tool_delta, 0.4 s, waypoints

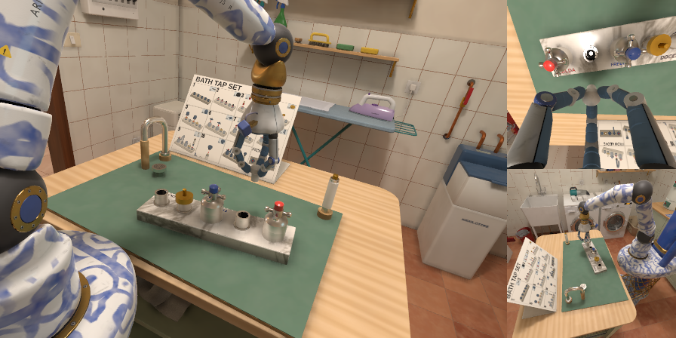R 42 271 563, 1 100 1, -59 0 81, 21, tips 0 -19 146, 16 9 146, -15 9 146. Base. Camera 440, 6 44 90, 99 -13 0

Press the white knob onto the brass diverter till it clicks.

R628589504500502475485t500518491i478487486m522487486
